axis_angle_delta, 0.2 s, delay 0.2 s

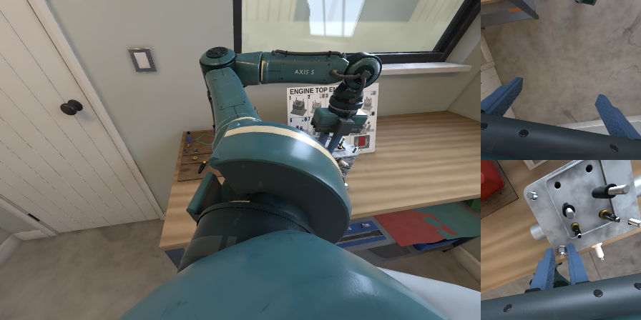R -110 -505 174, 1 0 -100, -98 -17 -1, 20. L 488 53 224, 0 0 -100, 0 100 0, 110. Base. Head -77 40. Camera 48 -83 454, 17 -75 -64, -98 -22 0

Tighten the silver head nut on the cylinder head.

right position: 0.0 0.0 0.0; rotation: -0.01 0.00 1.00 51.5; gripper: 1.9
left position: 0.0 0.0 0.0
base: 0.0 0.0 0.0
head: 0.2 0.0
